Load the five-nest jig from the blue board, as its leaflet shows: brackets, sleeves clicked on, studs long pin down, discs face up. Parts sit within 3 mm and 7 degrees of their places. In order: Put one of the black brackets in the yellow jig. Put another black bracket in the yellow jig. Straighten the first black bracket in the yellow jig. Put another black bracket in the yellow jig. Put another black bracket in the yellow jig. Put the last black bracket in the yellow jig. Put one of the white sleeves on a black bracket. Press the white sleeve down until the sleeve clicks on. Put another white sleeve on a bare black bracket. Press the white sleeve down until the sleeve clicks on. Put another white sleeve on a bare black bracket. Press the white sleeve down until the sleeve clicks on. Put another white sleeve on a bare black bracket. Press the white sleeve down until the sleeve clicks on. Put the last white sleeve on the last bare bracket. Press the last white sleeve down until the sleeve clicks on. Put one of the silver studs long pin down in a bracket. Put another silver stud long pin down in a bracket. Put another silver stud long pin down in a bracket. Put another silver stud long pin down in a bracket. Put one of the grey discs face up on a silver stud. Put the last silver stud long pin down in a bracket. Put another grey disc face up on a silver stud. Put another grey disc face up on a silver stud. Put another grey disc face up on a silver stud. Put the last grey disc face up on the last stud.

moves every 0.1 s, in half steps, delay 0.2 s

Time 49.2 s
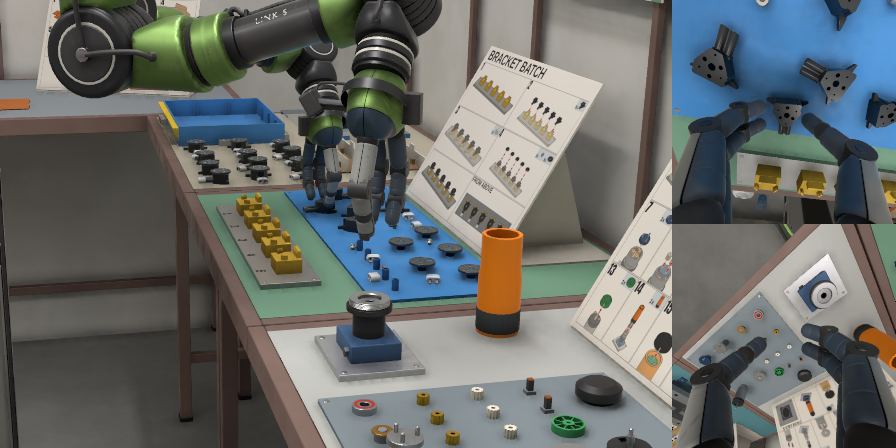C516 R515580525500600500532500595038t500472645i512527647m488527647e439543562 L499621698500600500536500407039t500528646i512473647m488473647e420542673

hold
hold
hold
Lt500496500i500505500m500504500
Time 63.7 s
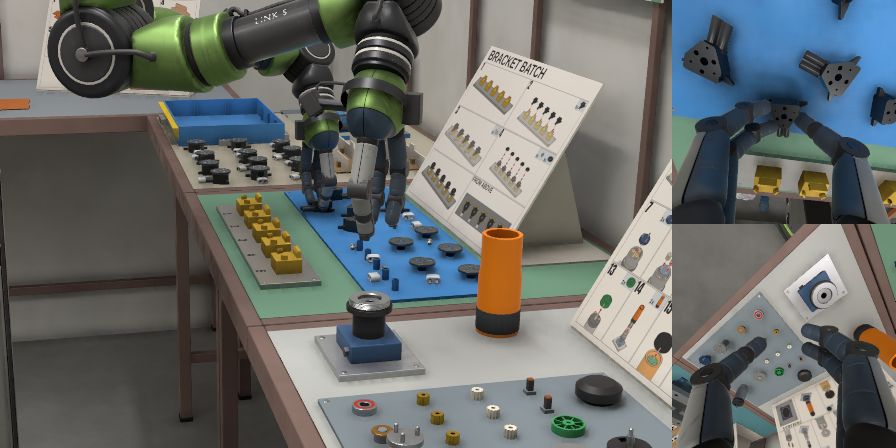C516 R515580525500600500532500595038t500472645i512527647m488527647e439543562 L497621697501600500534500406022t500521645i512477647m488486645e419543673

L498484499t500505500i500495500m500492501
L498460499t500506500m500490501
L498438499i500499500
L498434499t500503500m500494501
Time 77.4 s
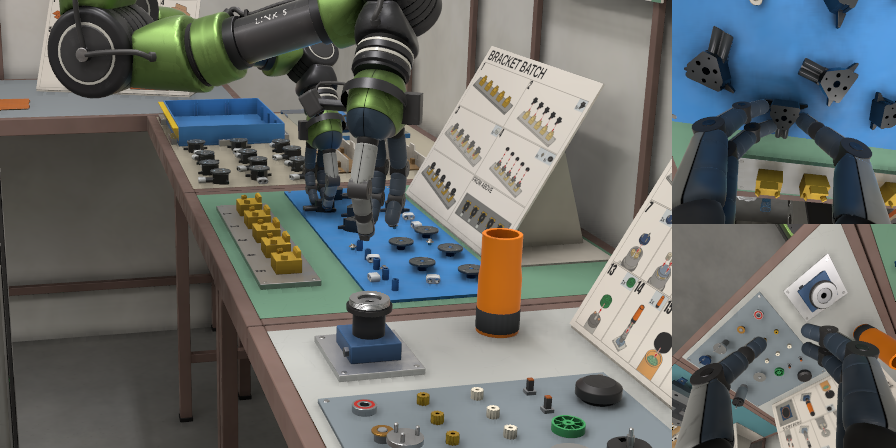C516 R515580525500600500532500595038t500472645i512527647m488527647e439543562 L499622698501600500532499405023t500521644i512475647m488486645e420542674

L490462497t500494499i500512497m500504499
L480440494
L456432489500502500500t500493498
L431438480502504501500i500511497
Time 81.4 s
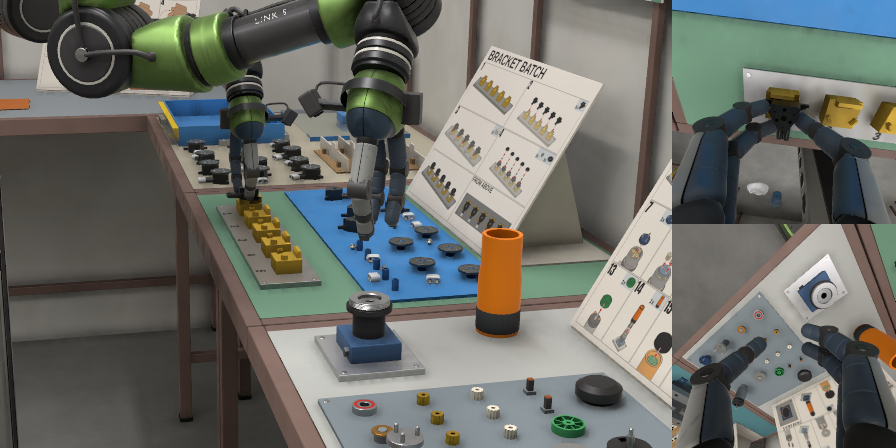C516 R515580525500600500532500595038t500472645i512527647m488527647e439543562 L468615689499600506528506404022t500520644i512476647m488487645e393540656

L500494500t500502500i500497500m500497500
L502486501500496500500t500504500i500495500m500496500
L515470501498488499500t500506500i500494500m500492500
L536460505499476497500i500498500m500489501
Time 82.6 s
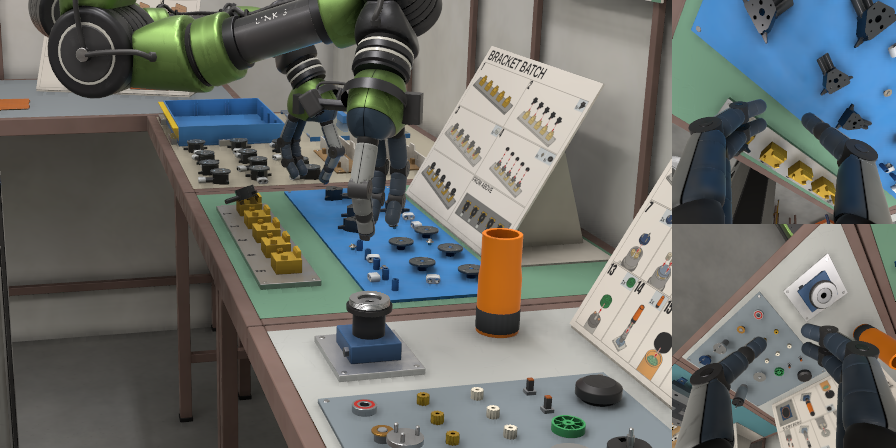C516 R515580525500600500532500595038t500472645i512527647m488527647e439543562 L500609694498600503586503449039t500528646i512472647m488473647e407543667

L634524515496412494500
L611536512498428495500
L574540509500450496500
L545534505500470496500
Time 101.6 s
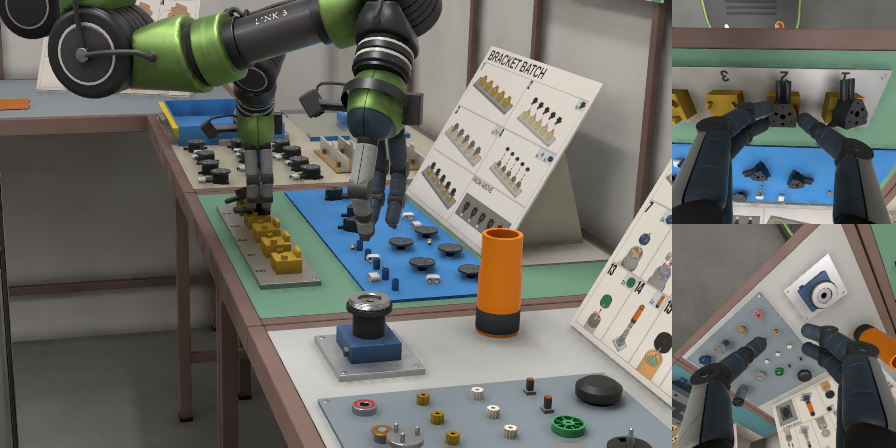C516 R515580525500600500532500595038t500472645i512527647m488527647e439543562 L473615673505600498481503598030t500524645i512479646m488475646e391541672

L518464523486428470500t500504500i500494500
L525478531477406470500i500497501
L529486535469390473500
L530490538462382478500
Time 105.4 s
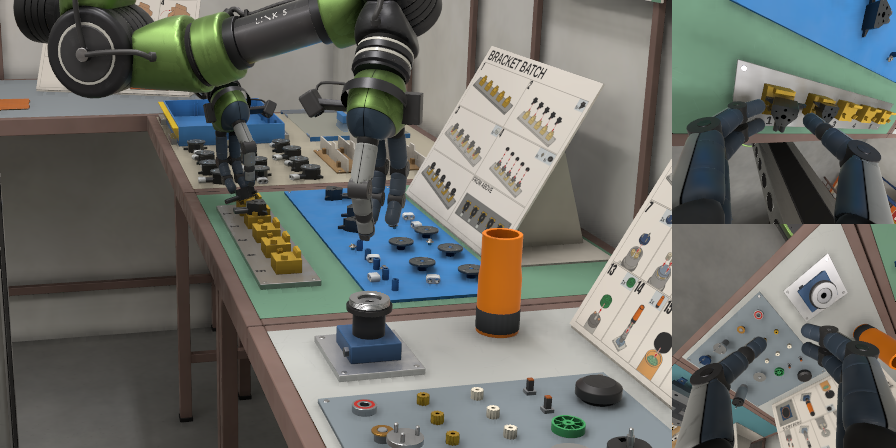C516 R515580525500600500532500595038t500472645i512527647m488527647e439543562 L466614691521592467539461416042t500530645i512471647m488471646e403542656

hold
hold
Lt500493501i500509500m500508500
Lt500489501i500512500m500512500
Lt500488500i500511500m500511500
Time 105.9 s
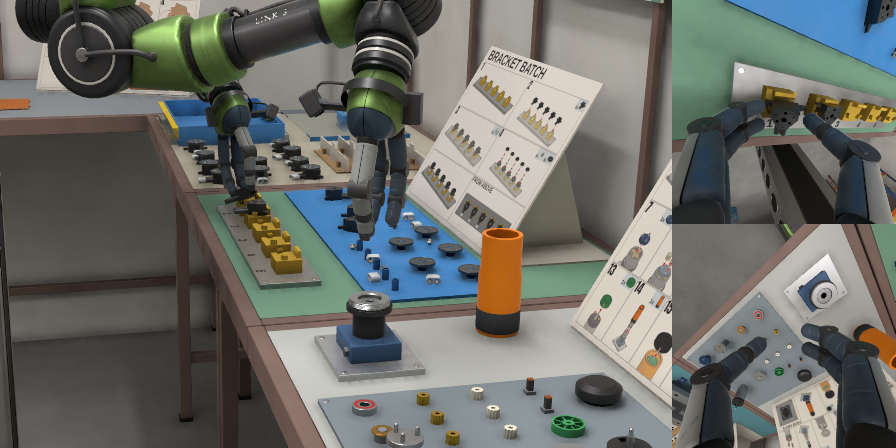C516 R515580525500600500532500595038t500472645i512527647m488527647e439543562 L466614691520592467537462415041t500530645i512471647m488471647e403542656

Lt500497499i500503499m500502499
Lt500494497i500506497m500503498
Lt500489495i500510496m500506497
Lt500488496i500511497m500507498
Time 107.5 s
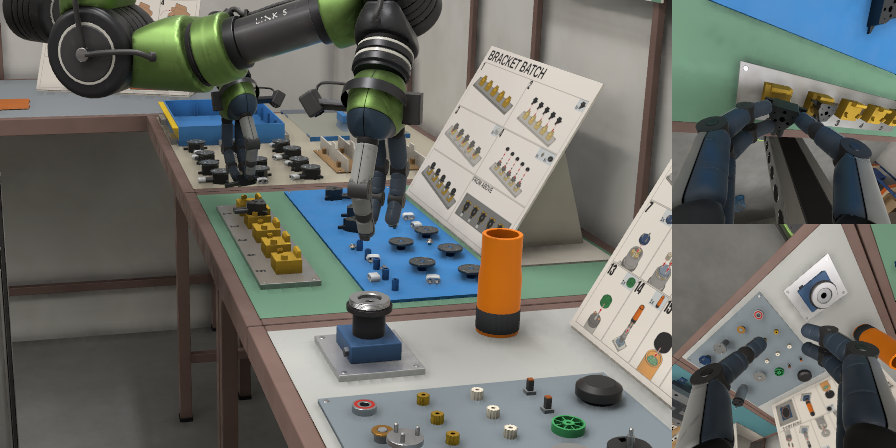C516 R515580525500600500532500595038t500472645i512527647m488527647e439543562 L467609691508598482541480411023t500521645i512479646m488482645e398541654

L507510495532498521500
L504516497521498515500
L501520498
L500516500
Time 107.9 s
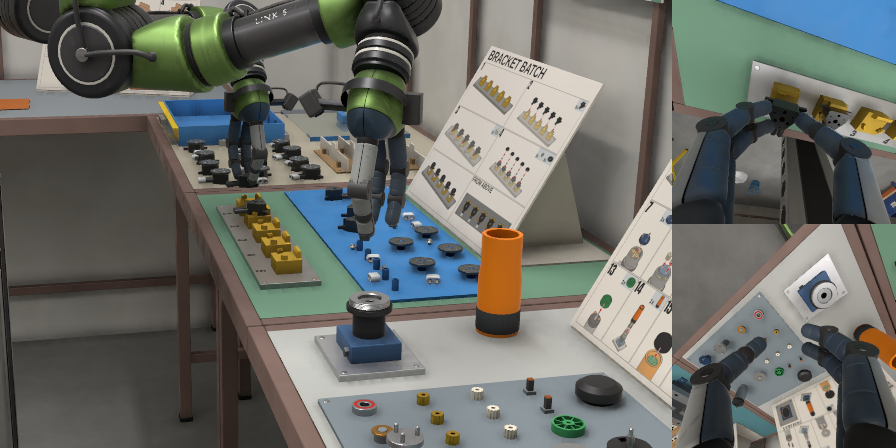C516 R515580525500600500532500595038t500472645i512527647m488527647e439543562 L468610690495600501543503410023t500521645i512479646m488482645e394540656

L498510499502500501500
hold
L498500499
hold
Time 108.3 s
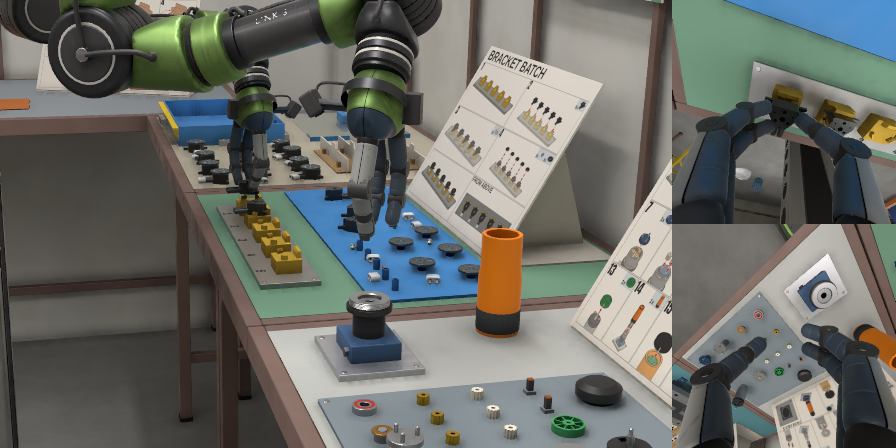C516 R515580525500600500532500595038t500472645i512527647m488527647e439543562 L468612690493600503543506410023t500521645i512479646m488482645e394541657

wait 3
L498504499502500501500
L498508499
L498512499
L497512501
L497514501
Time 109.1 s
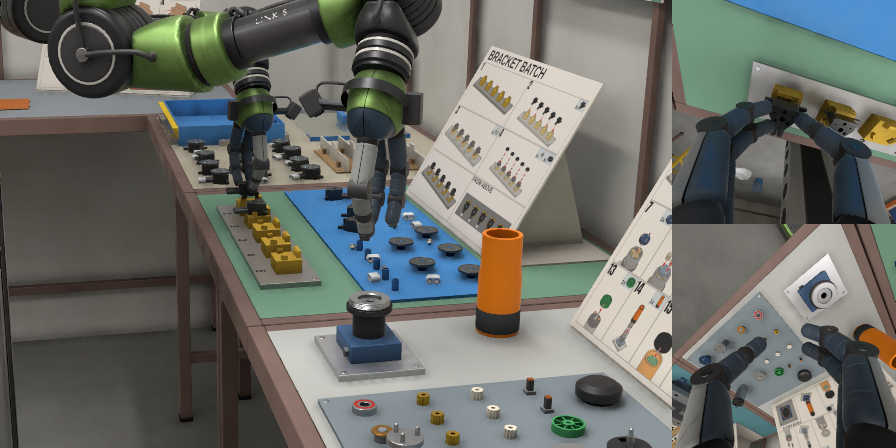C516 R515580525500600500532500595038t500472645i512527647m488527647e439543562 L468613690492600504543507410023t500521645i512479646m488482645e394541657

L497514501
L498512499
L498508499
hold
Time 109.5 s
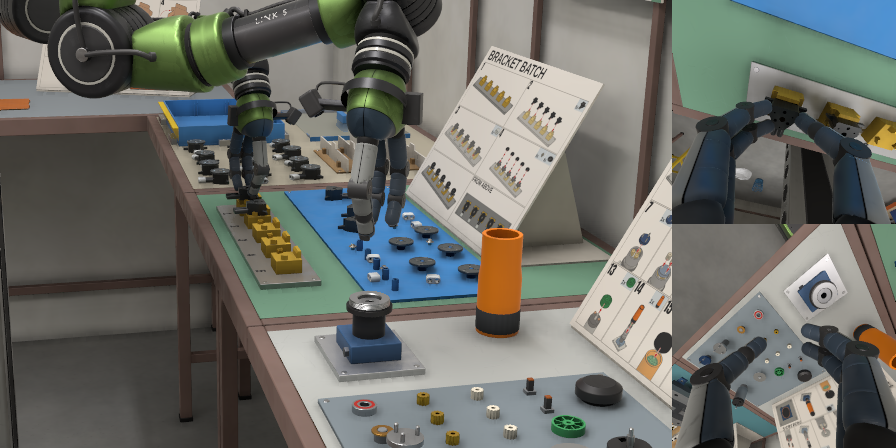C516 R515580525500600500532500595038t500472645i512527647m488527647e439543562 L468615690492600504543507410023t500521645i512479646m488482645e395541657

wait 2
Lt500495499i500506498m500504499
L497500501t500501500i500501500m500501500
L497496501t500502500i500499500m500498500
L500490500t500503500i500497500m500497500
L510474498501492498500t500503500i500496500m500496500
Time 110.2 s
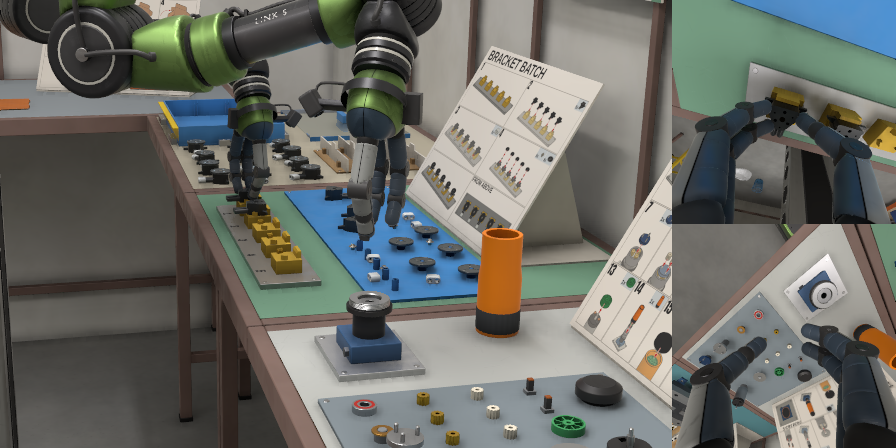C516 R515580525500600500532500595038t500472645i512527647m488527647e439543562 L468616690492600504543507410025t500523645i512478647m488482646e395541657

L525460499501482498500t500504500i500495500m500494500
L553460498502462496500m500494501
L581468499501442494500t500503500m500495501
L611482499502418492500
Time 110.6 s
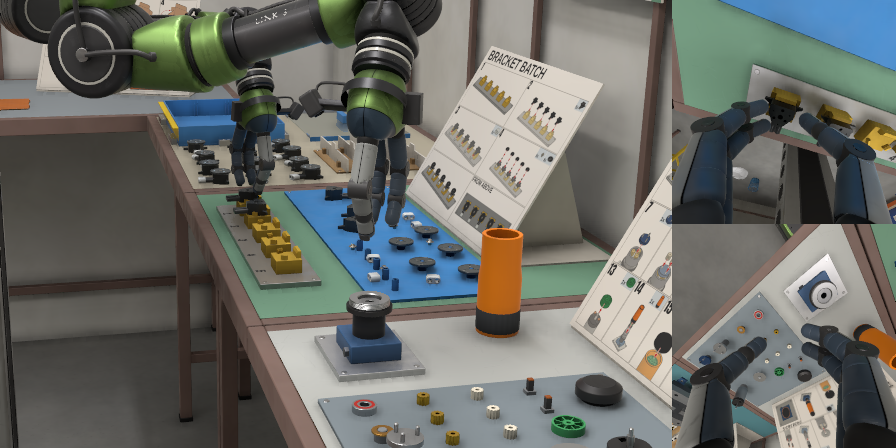C516 R515580525500600500532500595038t500472645i512527647m488527647e439543562 L472611690493600504551507414035t500527645i512473647m488476646e395541658

L633492499501402489500
L646500496501394489500m500499500
L649508496499394488500
L633522494499406488500
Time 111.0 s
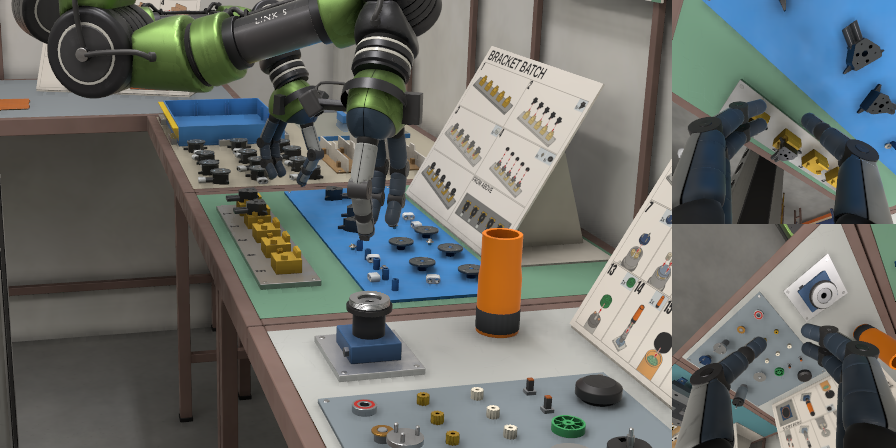C516 R515580525500600500532500595038t500472645i512527647m488527647e439543562 L491609690494600502585506448038t500528645i512472647m488473646e400542664

L610536496499422488500
L576538496500446491500
L546534499499468493500
L521522499500484496500
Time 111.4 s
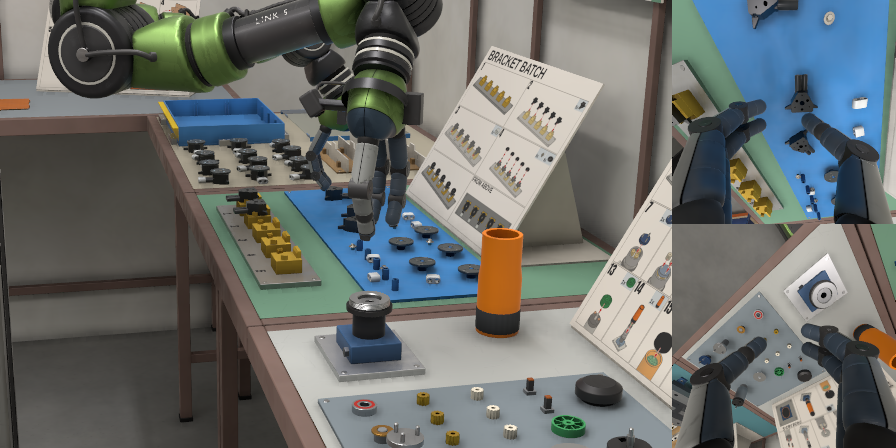C516 R515580525500600500532500595038t500472645i512527647m488527647e439543562 L510614690498600500600502491038t500528645i512472647m488473646e411543669

hold
hold
hold
hold
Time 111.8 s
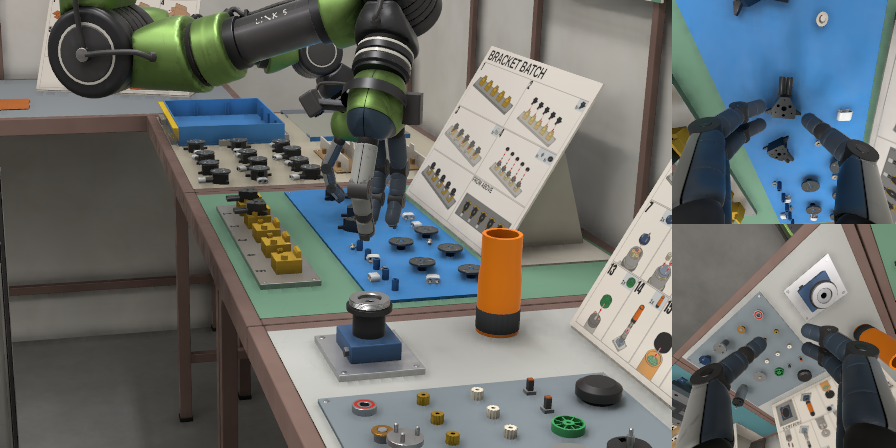C516 R515580525500600500532500595038t500472645i512527647m488527647e439543562 L513617689500600500600500498038t500528645i512472647m488473646e413543669

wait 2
L497502501500498500500
L497508501500496500500
L497516501
L497522501
L498522499
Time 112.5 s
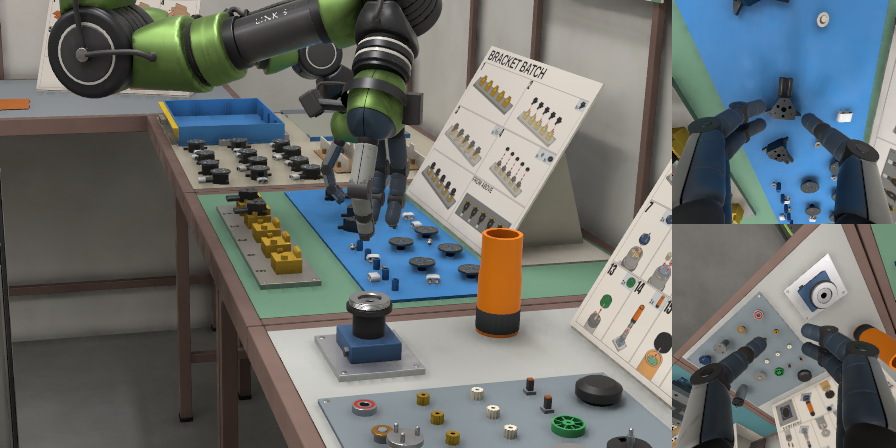C516 R515580525500600500532500595038t500472645i512527647m488527647e439543562 L513618690500600500600500499038t500528645i512472647m488473646e413543669

L498518499
hold
hold
hold
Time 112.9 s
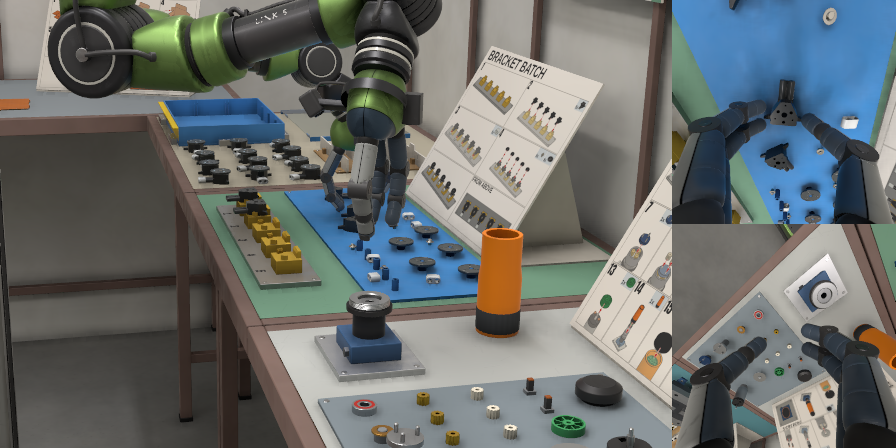C516 R515580525500600500532500595038t500472645i512527647m488527647e439543562 L513621690500600500600500500038t500528645i512472647m488473646e414543669

hold
Lt500493500i500509500m500508500
Lt500499500i500501500m500501500
Lt500495499i500504499m500504499
Lt500496500i500505500m500505500
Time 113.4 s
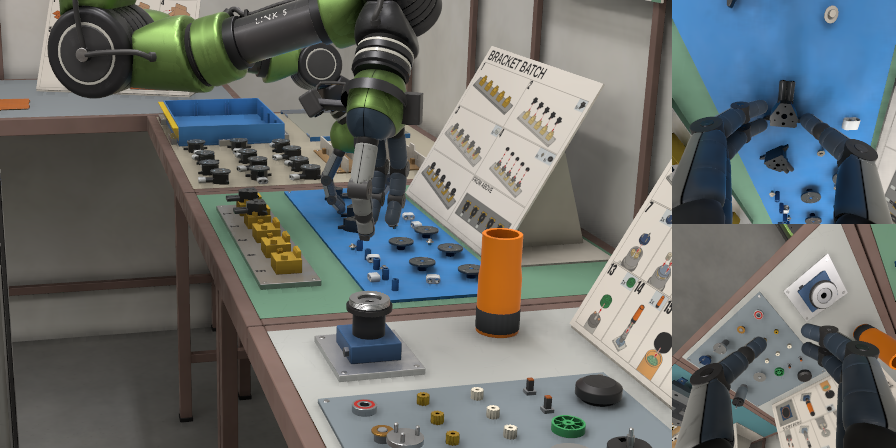C516 R515580525500600500532500595038t500472645i512527647m488527647e439543562 L513621690500600500600500500031t500525645i512477647m488477646e414543669

Lt500497500i500505500m500504500
Lt500502501m500499501
Lt500500501i500501500m500501500
Lt500494499i500503499m500505499
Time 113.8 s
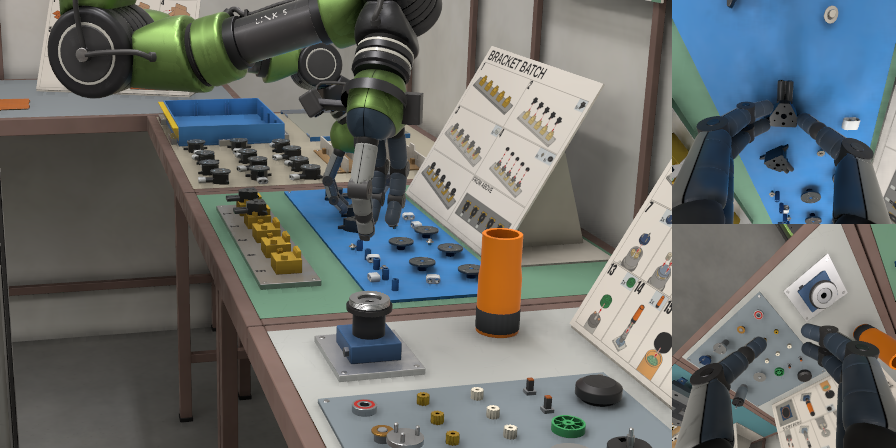C516 R515580525500600500532500595038t500472645i512527647m488527647e439543562 L513621690500600500600500500027t500524645i512481647m488478647e414543669

Lt500489496i500507497m500509497
Lt500487495i500509497m500511496
L499492502m500511496
L499478502m500512497
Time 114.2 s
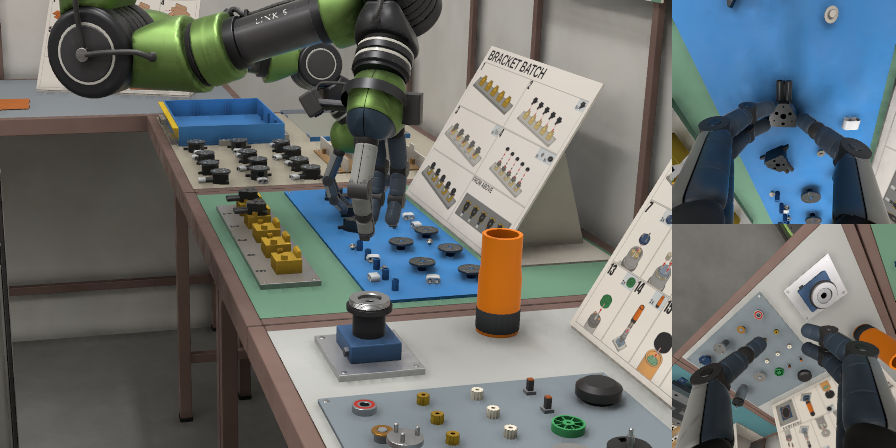C516 R515580525500600500532500595038t500472645i512527647m488527647e439543562 L513621690500600500600500500023t500521645i512482646m488478646e414543669

L496458498500508500500t500493498i500505499m500509498
L492436494500520500500
L486430488500544500500
L478442482500570500500
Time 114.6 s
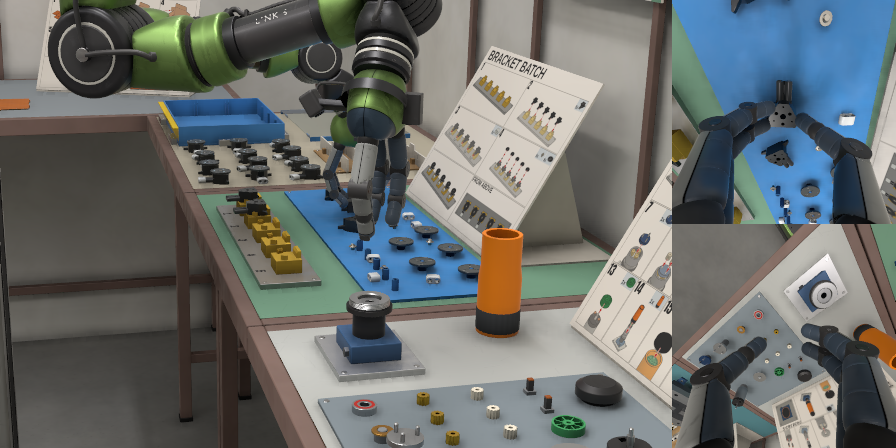C516 R515580525500600500532500595038t500472645i512527647m488527647e439543562 L512616689500600500600500496024t500521645i512482646m488478647e413543669

L471464474501596498500t500492498i500507498m500510497
L467482467503618495500t500490497m500511496
L465490464507630486500t500489496i500508497m500512496
L463492463510636476500
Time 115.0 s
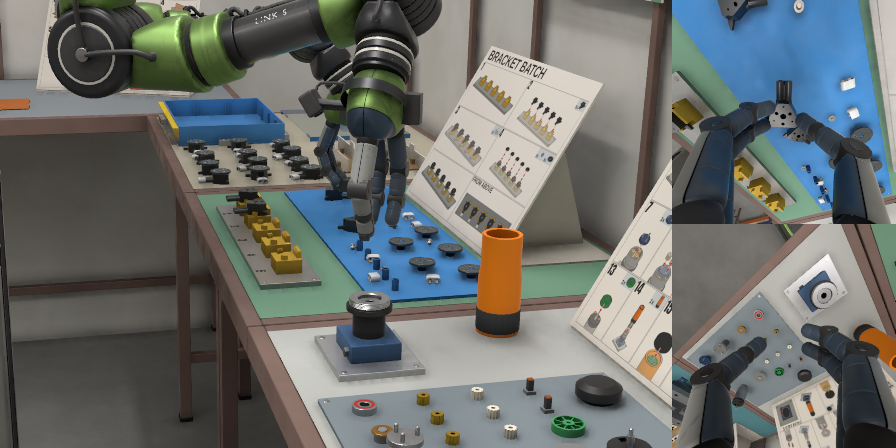C516 R515580525500600500532500595038t500472645i512527647m488527647e439543562 L508609686500600501588500453023t500521645i512483646m488479646e411543668

L459492461515638472500
L458492460517638471500
L459492461523636473500
L459494461525636477500
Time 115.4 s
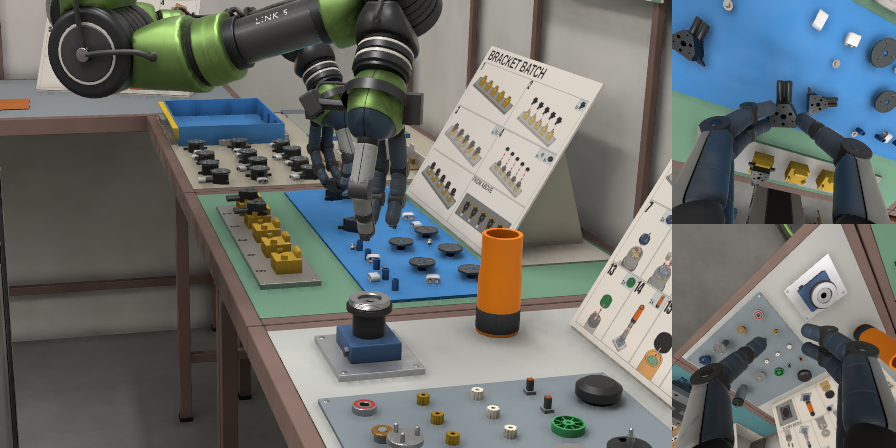C516 R515580525500600500532500595038t500472645i512527647m488527647e439543562 L503608680516599504533498406023t500521645i512483646m488479646e407543667

L459494461530634482500
L461494462534634486500
L461496462538632488500
L459496461539630489500
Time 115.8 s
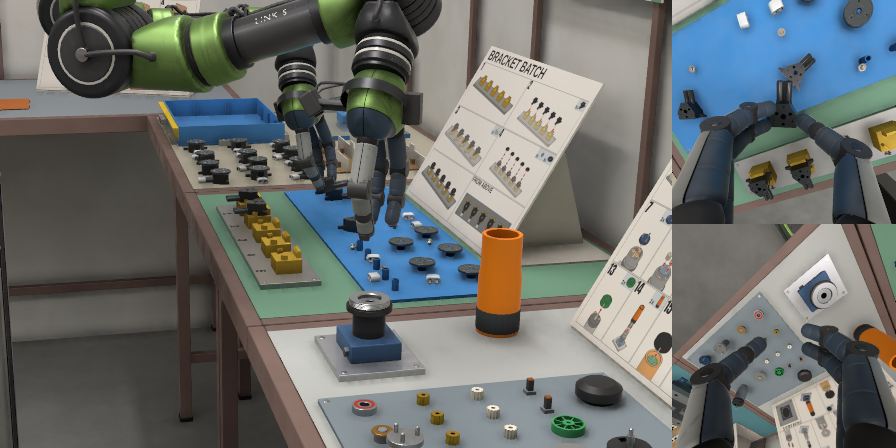C516 R515580525500600500532500595038t500472645i512527647m488527647e439543562 L497607674530595502461515409023t500521645i512483646m488479646e404543667

L459496461541630490500
L459496461542630492500
L460498464543630495500
L460498464544628498500
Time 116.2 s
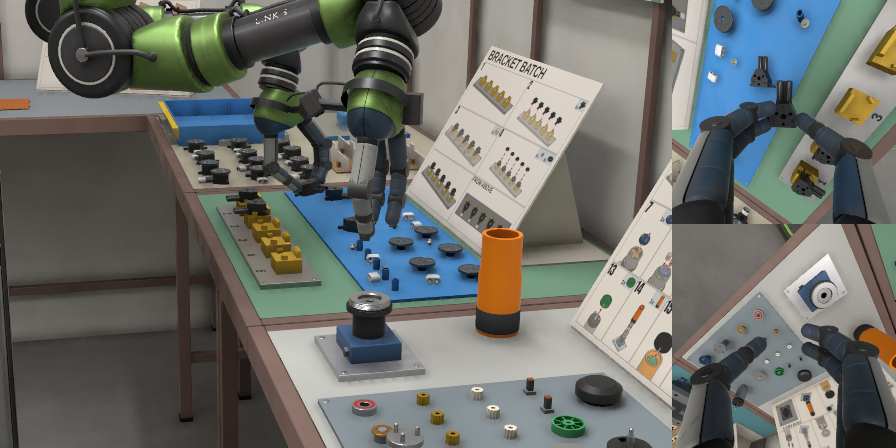C516 R515580525500600500532500595038t500472645i512527647m488527647e439543562 L491606668537593500414534462023t500521645i512483646m488479646e400542668

L463500463543628504500
L463502463544630511500
L463504463542630519500
L465506464538630526500
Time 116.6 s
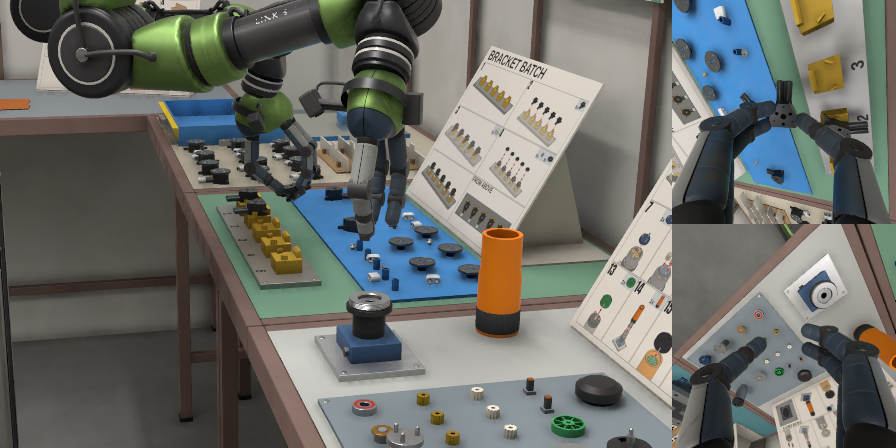C516 R515580525500600500532500595038t500472645i512527647m488527647e439543562 L485607662535594496413534535023t500521644i512483646m488479646e396542671

L468510466533620533500
L473514470525606535500
L478520477517582536500
L485524486512554533500
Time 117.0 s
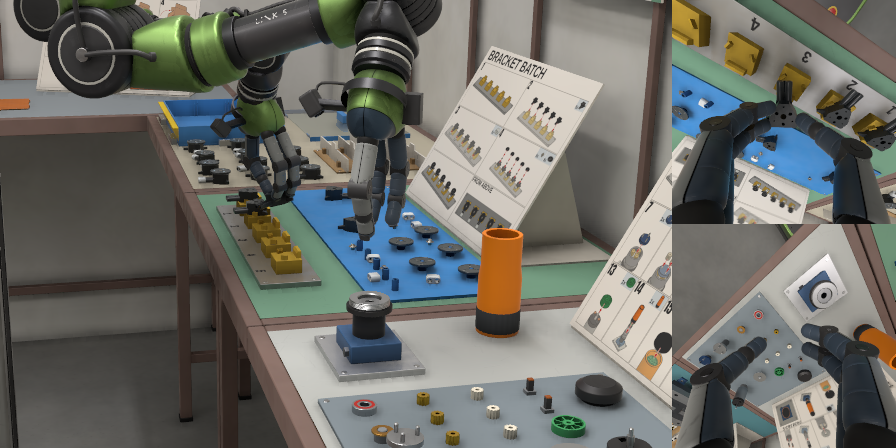C516 R515580525500600500532500595038t500472645i512527647m488527647e439543562 L480608656517599497452511587023t500521644i512483646m488479646e399542673

L493522492508530524500t500491498i500506498m500510497
Lt500493499i500505499m500509498
hold
L496502500m500508498
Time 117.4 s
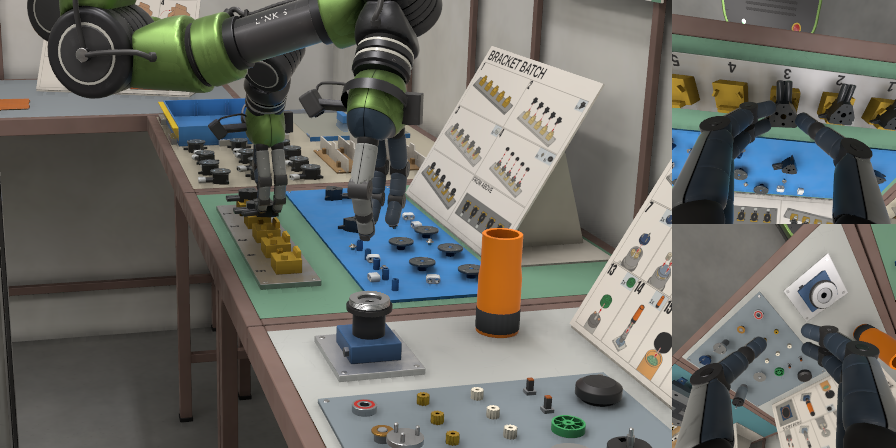C516 R515580525500600500532500595038t500472645i512527647m488527647e439543562 L478612655501600500474500597024t500522645i512483646m488479646e404543672

Li500505498
hold
hold
hold
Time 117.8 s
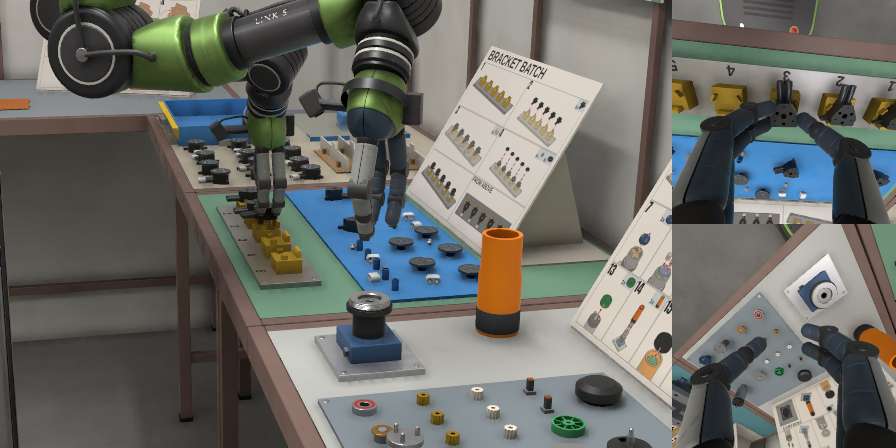C516 R515580525500600500532500595038t500472645i512527647m488527647e439543562 L478612654500600500474500597024t500522646i512483646m488479647e404543672

L499502502500504500500
L499504502500512500500
L497508501500516500500
L497510501
L497512501
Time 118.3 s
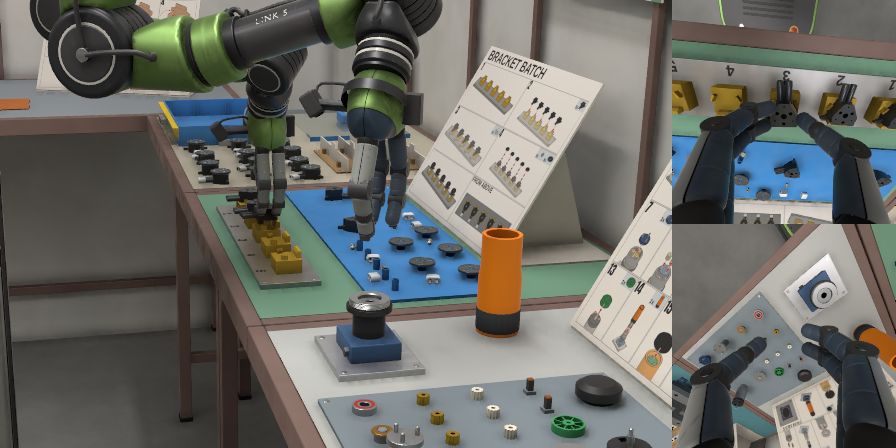C516 R515580525500600500532500595038t500472645i512527647m488527647e439543562 L478613655500600500478500597024t500522646i512483646m488479647e404543672

L497514501
L498514499
L498514499
hold
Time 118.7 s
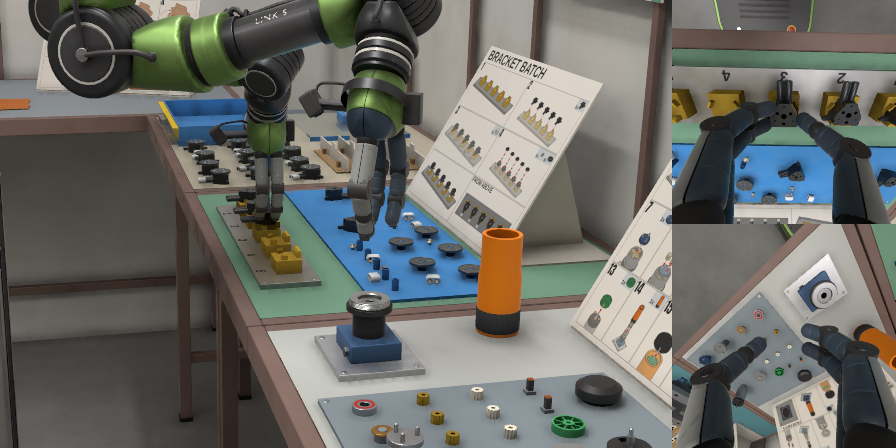C516 R515580525500600500532500595038t500472645i512527647m488527647e439543562 L478615655500600500481500598024t500522645i512483646m488479647e404543672

hold
L497504501t500491497m500509497
Lt500489496i500506498m500510497
Lt500488496i500507498m500511497
hold
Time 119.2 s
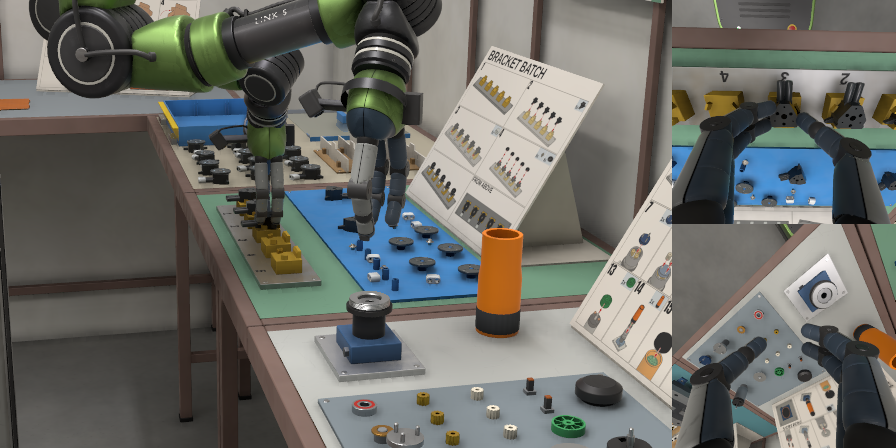C516 R515580525500600500532500595038t500472645i512527647m488527647e439543562 L478616654500600500482500598025t500523645i512483646m488479646e404543672

Lt500492498i500505499m500508498
L497502501t500498499i500501499m500502499
L497500501t500501500i500499500m500499500
L497494501500502500500t500502500i500498500m500497500
L503484504500506500500t500503500i500496500m500496500
L517466511500518500500t500504500i500494500m500496500
L537456519500538500500t500504500i500492500m500496500
L566462534500566500500
L595476547500594500500
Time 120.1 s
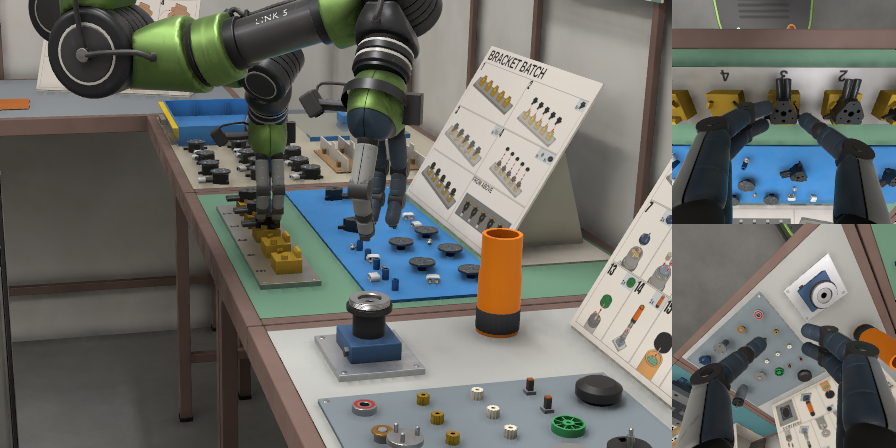C516 R515580525500600500532500595038t500472645i512527647m488527647e439543562 L479613655500600500487500599033t500526645i512478646m488475646e404543672

L616490560501614498500i500498501
L626502565503624499500
L618520563504618497500
L600536554503600495500
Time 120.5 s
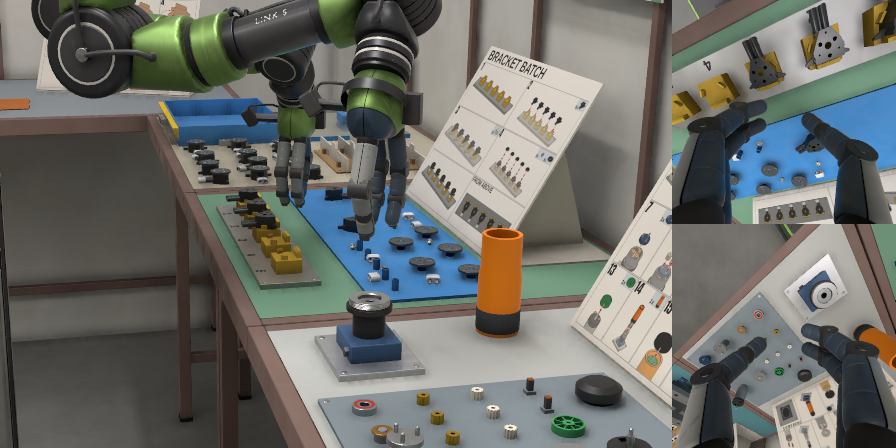C516 R515580525500600500532500595038t500472645i512527647m488527647e439543562 L494609662499600498536502593038t500528645i512473646m488473646e407543670

L570542538503572495500
L544538525500544496500
L521524511500522496500
L509512505499510497500
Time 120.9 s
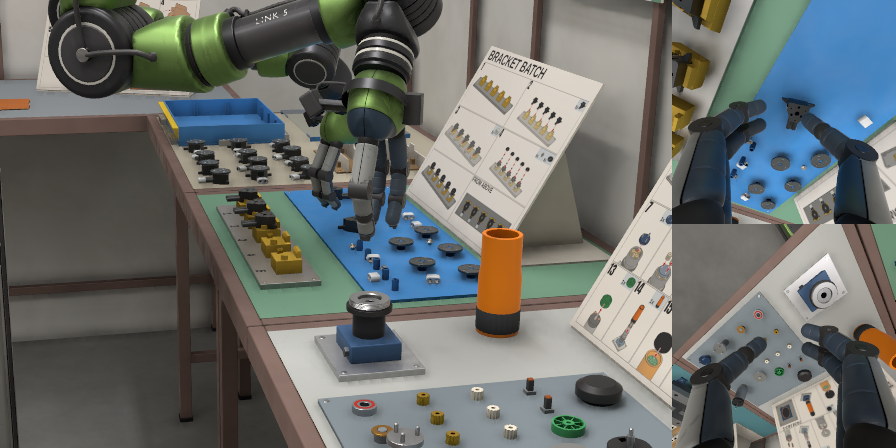C516 R515580525500600500532500595038t500472645i512527647m488527647e439543562 L510615670499600500578501563038t500528645i512473647m488473646e413543669

L502504501
hold
hold
hold
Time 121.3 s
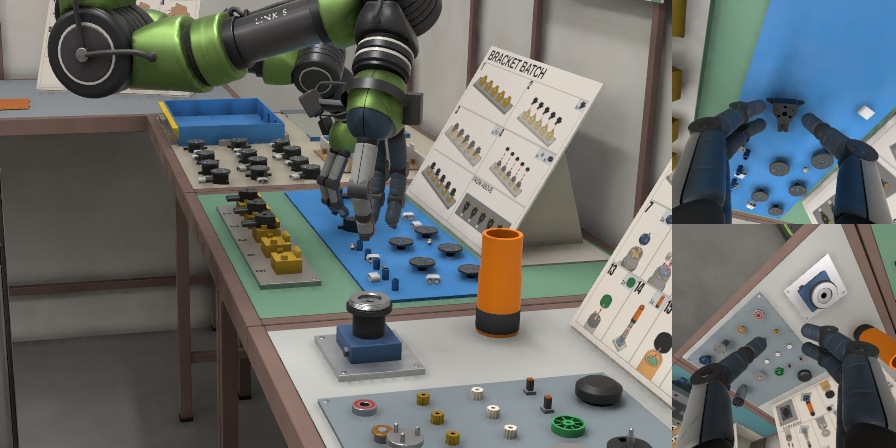C516 R515580525500600500532500595038t500472645i512527647m488527647e439543562 L512617671500600500582500557038t500528645i512473647m488473646e413543669

hold
L500502500501498498500
L500508500501496498500
L500516500
L500520500
L499520502
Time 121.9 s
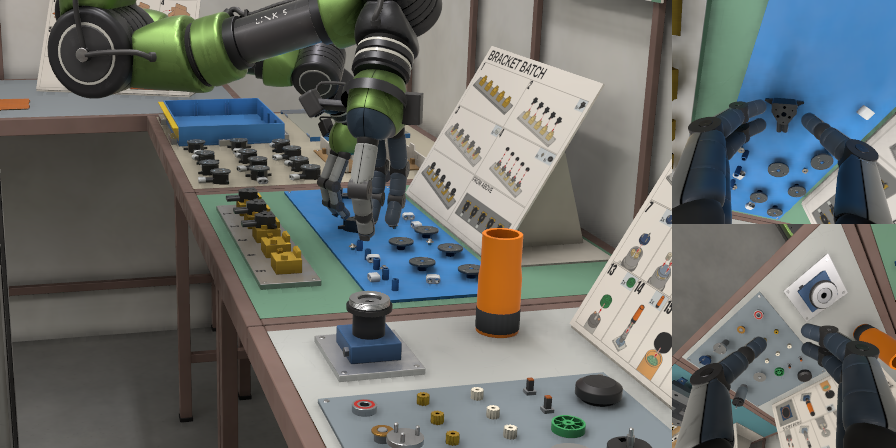C516 R515580525500600500532500595038t500472645i512527647m488527647e439543562 L512618671500600500581500559038t500528645i512473647m488473646e413543668

L497516501
hold
hold
hold
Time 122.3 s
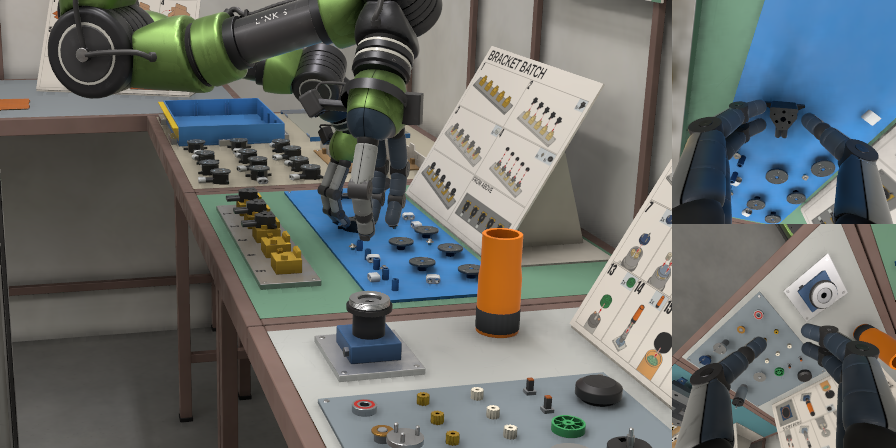C516 R515580525500600500532500595038t500472645i512527647m488527647e439543562 L512621671500600500581500559038t500528645i512473647m488473646e414543668

L498500499
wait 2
Lt500496500i500505500m500503500
Lt500489500i500512500m500511500
Lt500497499i500503499m500502500
Lt500501500i500501499m500501500
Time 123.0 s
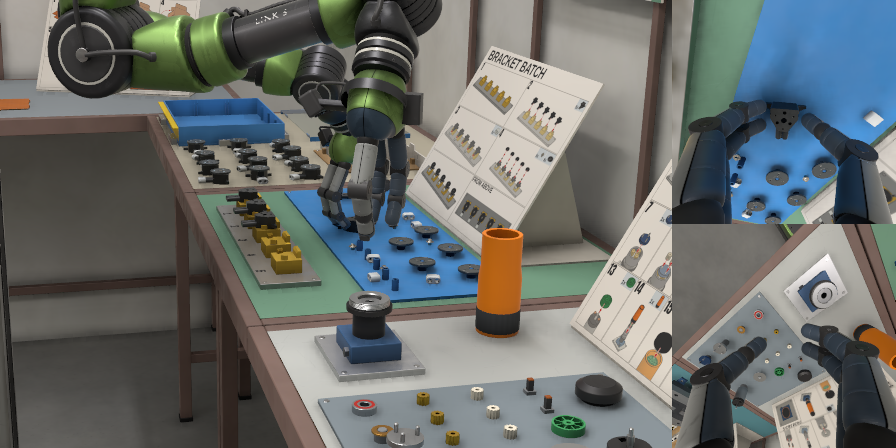C516 R515580525500600500532500595038t500472645i512527647m488527647e439543562 L512621671500600500581500559035t500526645i512475647m488474646e414543668

Lt500502500m500504500
Lm500504500
Li500499500m500504500
Lt500497499i500501500m500501500
